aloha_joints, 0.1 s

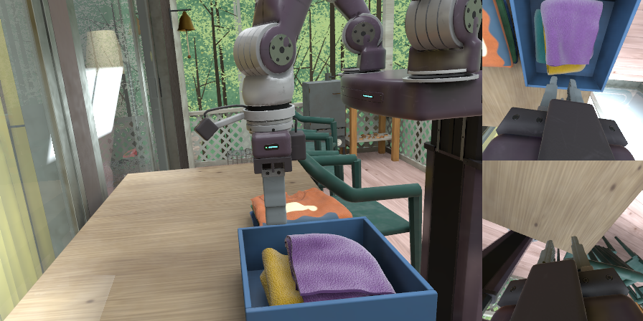R joints 17 26 14 127 0 13 -52, 340 -275 183, -1 0 -100, 58 -82 0, 35. L joints 29 33 31 85 0 33 144, 422 389 160, -1 0 -100, 13 99 -1, 23. Torso joints 796. Base. Camera 498 886 373, -6 -96 -26, -99 8 -8
[0.505, 0.568, 0.536, 1.480, -0.003, 0.569, 2.505, 0.25, 0.300, 0.452, 0.246, 2.213, 0.000, 0.235, -0.916, 0.37, 0.796, 0.000, 0.000, 0.000]

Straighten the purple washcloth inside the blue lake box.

[0.503, 0.555, 0.545, 1.496, -0.014, 0.554, 2.519, 0.25, 0.301, 0.452, 0.246, 2.213, 0.001, 0.235, -0.917, 0.37, 0.796, 0.000, 0.000, 0.000]
